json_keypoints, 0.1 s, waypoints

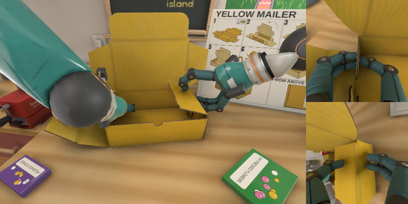R 547 -101 63, 40 66 -63, 8 -71 -70, 47, tips 0 -36 128, 12 28 130, -12 28 130. L 546 111 20, 78 8 -62, 10 -99 0, 0, tips 0 8 129, 12 -6 130, -12 -7 130. Base. Head 0 32. Camera 196 0 267, 85 0 -53, 0 -100 0
{"right": {"points": [498.7, -180.2, 138.6, 544.2, -76.7, 86.1, 549.3, -124.5, 39.3], "thumb": [0.0, -36.0, 128.5], "index": [11.5, 28.2, 130.5], "middle": [-11.5, 28.1, 130.4]}, "left": {"points": [452.1, 101.0, 95.0, 546.6, 101.0, 20.4, 544.6, 120.9, 20.4], "thumb": [0.0, 8.2, 128.6], "index": [11.5, -6.5, 130.2], "middle": [-11.5, -6.6, 129.9]}, "base": [0.0, 0.0, 0.000], "head": [0.001, 0.559]}

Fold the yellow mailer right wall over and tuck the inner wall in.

{"right": {"points": [494.5, -154.3, 140.1, 546.1, -73.6, 62.3, 551.5, -123.6, 35.0], "thumb": [0.0, -29.0, 129.4], "index": [11.5, 24.2, 129.5], "middle": [-11.5, 24.1, 129.4]}, "left": {"points": [450.1, 101.3, 87.2, 545.7, 101.8, 13.9, 543.6, 121.6, 14.1], "thumb": [0.0, -5.3, 118.3], "index": [11.5, 6.4, 121.3], "middle": [-11.5, 4.7, 122.6]}, "base": [0.1, 0.1, 0.000], "head": [0.008, 0.551]}
